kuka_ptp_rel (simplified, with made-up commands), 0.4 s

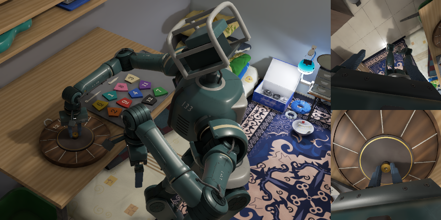R joints 62 47 -73 89 -109 85 -57, 494 -270 52, 1 0 -100, 99 11 1, 25. L joints 122 63 -85 118 -60 111 -118, 329 260 387, 0 0 -100, 0 -100 0, 110. Torso joints 375. Base. Camera 495 1154 1412, -20 -73 -65, -98 21 6

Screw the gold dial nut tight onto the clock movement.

R: PTP_REL {A1 -1.00, A2 -0.17, A3 1.48, A4 -0.05, A5 -0.59, A6 0.55, A7 16.12}
R: GRIP(0.5)
